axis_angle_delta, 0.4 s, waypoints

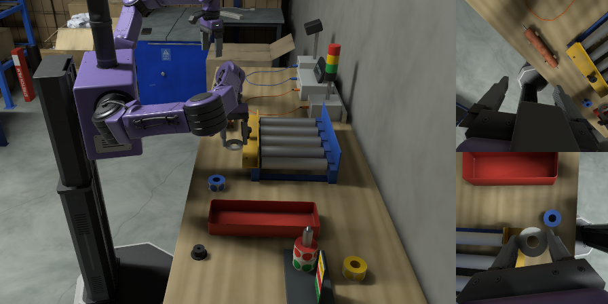R 421 -175 990, -1 -38 -92, -100 4 0, 58. L 425 273 1150, 0 0 -100, 35 -94 0, 94. Base. Camera 180 -1274 1649, 17 83 -53, 98 -20 0

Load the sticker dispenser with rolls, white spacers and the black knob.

right position: 3.2 -14.9 1.4; rotation: -0.99 0.15 -0.03 0.5; gripper: 4.8
left position: 0.0 0.0 0.0; rotation: 1.00 0.09 0.04 0.1
base: 0.0 0.0 0.0
